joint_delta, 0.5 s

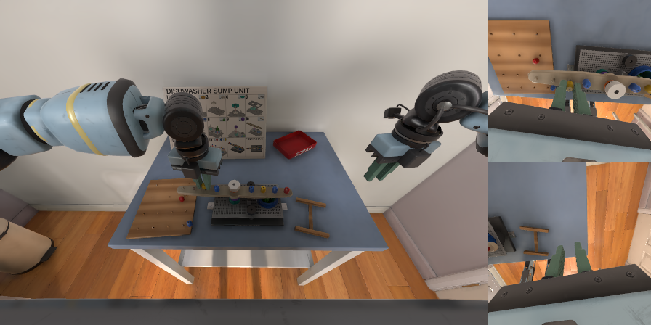R joints 132 65 -103 112 -81 91 -140, 448 -342 161, 0 0 -100, 11 -99 0, 21. L joints 122 32 -97 109 96 -85 67, 448 112 123, 0 0 -100, -16 -99 0, 14. Torso joints 438. Base. Head 0 46. Camera 177 0 491, 69 0 -72, 0 -100 0

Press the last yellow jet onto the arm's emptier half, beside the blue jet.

L488502495499485512497493 B500500500 E500500
